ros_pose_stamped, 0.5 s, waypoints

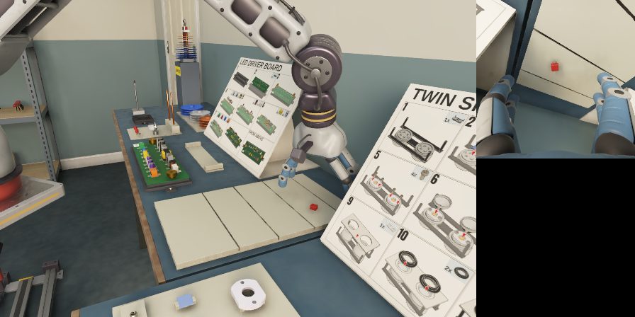R 545 -651 54, 25 -8 -97, 28 96 0, 126, tips 18 -74 147, 18 74 147, -18 74 147, -18 -74 146. Base. Camera -45 -692 339, 87 32 -37, 35 -94 0
pose: {position: {x: 0.5450, y: -0.6508, z: 0.0540}, orientation: {x: 0.141, y: 0.981, z: -0.020, w: 0.128}}
gripper: {position: 0.1261}
thumb: {thumb_x: 0.0180, thumb_y: -0.0738, thumb_z: 0.1467}
index: {index_x: 0.0184, index_y: 0.0743, index_z: 0.1467}
middle: {middle_x: -0.0184, middle_y: 0.0737, middle_z: 0.1467}
ring: {ring_x: -0.0184, ring_y: -0.0736, ring_z: 0.1465}
base: {forward: 0.0000, left: 0.0000, turn_left: 0.000}

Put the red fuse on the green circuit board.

pose: {position: {x: 0.5425, y: -0.6436, z: 0.0548}, orientation: {x: 0.315, y: 0.942, z: 0.007, w: 0.116}}
gripper: {position: 0.1020}
thumb: {thumb_x: 0.0180, thumb_y: -0.0577, thumb_z: 0.1470}
index: {index_x: 0.0184, index_y: 0.0588, index_z: 0.1470}
middle: {middle_x: -0.0184, middle_y: 0.0587, middle_z: 0.1470}
ring: {ring_x: -0.0184, ring_y: -0.0581, ring_z: 0.1468}
